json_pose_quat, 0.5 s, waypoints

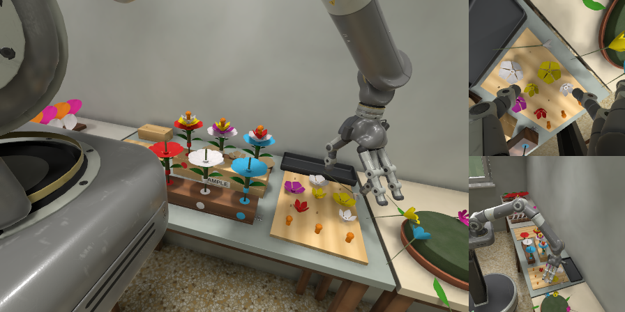R 583 -397 116, -3 -1 -100, -77 -64 3, 101, tips 0 -63 176, 30 125 157, 0 61 178, -30 125 157. Base. Camera -23 -204 451, 85 20 -49, 27 -96 8
{"arm": {"position": [0.583, -0.397, 0.116], "rotation": [0.012, 0.905, -0.426, -0.010], "gripper": 0.101, "thumb": [0.000, -0.063, 0.176], "index": [0.030, 0.125, 0.157], "middle": [0.000, 0.061, 0.178], "ring": [-0.030, 0.125, 0.157]}, "base": [0.000, 0.000, 0.000]}

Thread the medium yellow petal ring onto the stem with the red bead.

{"arm": {"position": [0.590, -0.412, 0.087], "rotation": [0.013, 0.882, -0.471, -0.006], "gripper": 0.102, "index": [0.030, 0.124, 0.157]}}
